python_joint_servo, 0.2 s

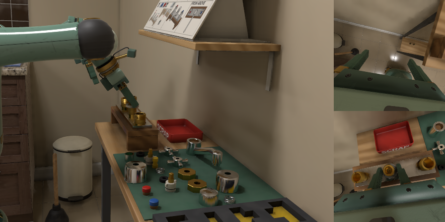R joints 111 22 -100 112 -151 98 64, 552 -48 107, 57 0 -82, 1 -100 0, 39. L joints 73 68 -48 129 113 -117 -87, 473 309 119, 34 0 -94, 0 -100 0, 110. Torso joints 228. Base. Camera 298 -1183 385, 30 92 -25, 95 -30 4
right.servo_j([1.943, 0.389, -1.741, 1.959, -2.631, 1.714, 1.116])
right.gripper.move(0.039)
left.servo_j([1.266, 1.194, -0.836, 2.258, 1.969, -2.049, -1.521])
left.gripper.move(0.110)
torso.move(0.228)
base.move(0.000, 0.000, 0.000)

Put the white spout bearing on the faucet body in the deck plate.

right.servo_j([1.917, 0.387, -1.754, 1.956, -2.655, 1.700, 1.132])
right.gripper.move(0.029)
